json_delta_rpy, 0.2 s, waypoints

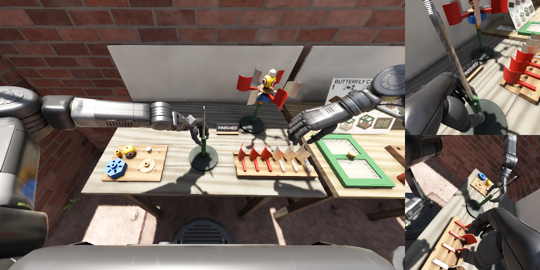R 345 -337 253, 0 0 -100, 1 100 0, 34, tips 15 22 124, 21 72 125, 4 71 125, -12 72 122, -28 74 109. L 427 -3 153, -20 -34 -92, -87 50 1, 28, tips 15 -25 125, 21 -68 126, 4 -69 125, -13 -69 122, -28 -70 109. Base. Head 0 50. Camera 69 -2 613, 64 0 -77, 0 -100 0

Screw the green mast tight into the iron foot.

{"right": {"position": {"x": -0.5, "y": 0.1, "z": 0.2}, "rotation": {"roll": -0.1, "pitch": -0.2, "yaw": 0.1}, "thumb": {"thumb_x": 0.1, "thumb_y": -0.4, "thumb_z": 0.1}, "index": {"index_x": 0.0, "index_y": -0.5, "index_z": 0.1}, "middle": {"middle_x": 0.0, "middle_y": -0.1, "middle_z": 0.0}, "ring": {"ring_x": 0.0, "ring_y": 0.6, "ring_z": 0.0}, "little": {"little_x": 0.2, "little_y": -0.2, "little_z": 0.0}}, "left": {"rotation": {"roll": 0.2, "pitch": 0.2, "yaw": 34.7}, "grip": 0.30, "thumb": {"thumb_x": -0.1, "thumb_y": -0.1, "thumb_z": 0.0}, "index": {"index_x": 0.0, "index_y": 0.1, "index_z": 0.0}, "middle": {"middle_x": 0.0, "middle_y": 0.4, "middle_z": -0.1}, "ring": {"ring_x": 0.0, "ring_y": -0.1, "ring_z": 0.0}, "little": {"little_x": 0.1, "little_y": 0.5, "little_z": 0.0}}, "base": {"forward": -0.6, "left": -0.5, "turn_left": 0.0}, "head": {"pan": 0.0, "tilt": -0.3}}
